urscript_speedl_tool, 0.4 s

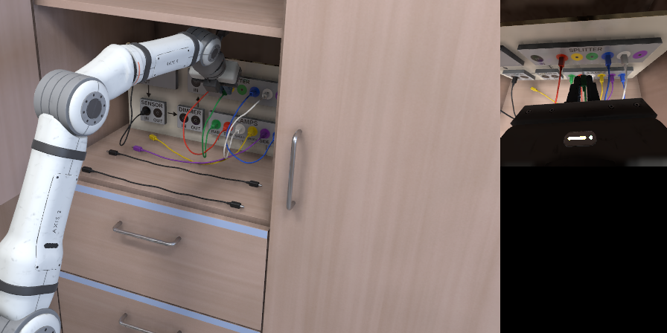R -42 454 1400, 23 65 72, 95 1 -30, 11. Base. Camera 655, 2 43 90, 100 -5 0

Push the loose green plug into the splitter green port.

speedl(in_tool([0.034, 0.040, 0.064, -0.11, -0.04, 0.08]), a=5)
rq_move(255)
set_base([0.000, 0.000, 0.000])
